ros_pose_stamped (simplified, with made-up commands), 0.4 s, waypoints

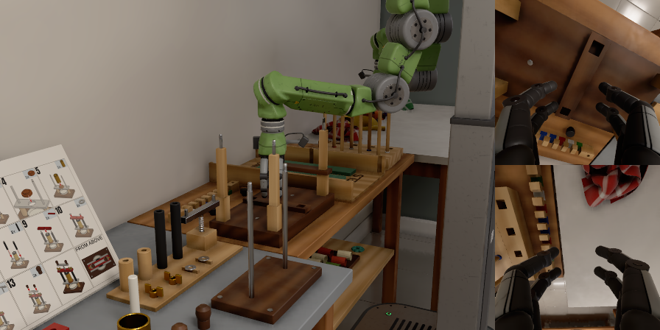R 304 -462 908, 0 0 -100, -1 -100 0, 55, tips 19 -35 147, 18 35 147, -18 35 147, -18 -35 147. L 310 422 843, 0 0 -100, -39 92 0, 62, tips 18 39 146, 18 -39 147, -18 -39 146, -18 39 146. Base. Camera -353 1713 1301, 48 -84 -26, -87 -49 -2
right_pose: {position: {x: 0.3045, y: -0.4622, z: 0.9084}, orientation: {x: 1.000, y: -0.004, z: 0.002, w: 0.002}}
right_gripper: {position: 0.0545}
right_thumb: {thumb_x: 0.0186, thumb_y: -0.0351, thumb_z: 0.1467}
right_index: {index_x: 0.0184, index_y: 0.0354, index_z: 0.1469}
right_middle: {middle_x: -0.0184, middle_y: 0.0348, middle_z: 0.1467}
right_ring: {ring_x: -0.0184, ring_y: -0.0352, ring_z: 0.1467}
left_pose: {position: {x: 0.3104, y: 0.4217, z: 0.8434}, orientation: {x: -0.198, y: 0.980, z: 0.000, w: 0.000}}
left_gripper: {position: 0.0624}
left_thumb: {thumb_x: 0.0184, thumb_y: 0.0395, thumb_z: 0.1465}
left_index: {index_x: 0.0184, index_y: -0.0389, index_z: 0.1466}
left_middle: {middle_x: -0.0184, middle_y: -0.0387, middle_z: 0.1465}
left_ring: {ring_x: -0.0184, ring_y: 0.0387, ring_z: 0.1464}
base: {forward: 0.0000, left: 0.0000, turn_left: 0.000}

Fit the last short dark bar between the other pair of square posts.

right_pose: {position: {x: 0.3046, y: -0.4622, z: 0.9083}, orientation: {x: 1.000, y: -0.004, z: 0.002, w: 0.002}}
right_gripper: {position: 0.0554}
right_thumb: {thumb_x: 0.0186, thumb_y: -0.0352, thumb_z: 0.1467}
right_index: {index_x: 0.0184, index_y: 0.0355, index_z: 0.1468}
right_middle: {middle_x: -0.0184, middle_y: 0.0353, middle_z: 0.1466}
right_ring: {ring_x: -0.0184, ring_y: -0.0358, ring_z: 0.1465}
left_pose: {position: {x: 0.3104, y: 0.4217, z: 0.8414}, orientation: {x: -0.197, y: 0.980, z: 0.001, w: 0.001}}
left_gripper: {position: 0.0630}
left_thumb: {thumb_x: 0.0184, thumb_y: 0.0407, thumb_z: 0.1462}
left_index: {index_x: 0.0184, index_y: -0.0399, index_z: 0.1465}
left_middle: {middle_x: -0.0184, middle_y: -0.0397, middle_z: 0.1464}
left_ring: {ring_x: -0.0184, ring_y: 0.0397, ring_z: 0.1464}
base: {forward: 0.0003, left: -0.0001, turn_left: 0.000}
